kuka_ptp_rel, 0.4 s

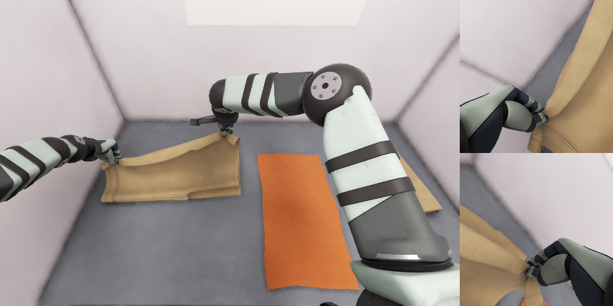R joints 116 11 43 73 50 1 -7, 654 -164 1010, -1 0 -100, 95 -31 -1, 0, tips 12 32 104, 18 42 106, 4 43 105, -10 39 103. L joints 103 18 31 58 10 -12 -44, 701 199 940, 5 -2 -100, -95 32 -6, 0, tips 14 -31 105, 18 -43 106, 4 -41 104, -11 -38 102. Torso joints 794. Base. Head -17 49. Camera 132 -22 1524, 63 -20 -75, -29 -96 0

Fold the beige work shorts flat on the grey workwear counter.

R: PTP_REL {A1 1.34, A2 -0.18, A3 1.10, A4 4.61, A5 1.72, A6 1.80, A7 3.36}
L: PTP_REL {A1 2.57, A2 3.19, A3 -1.04, A4 6.29, A5 -0.69, A6 2.76, A7 -0.86}
SET_base({forward 15.3, left -11.7, turn_left 0.00})
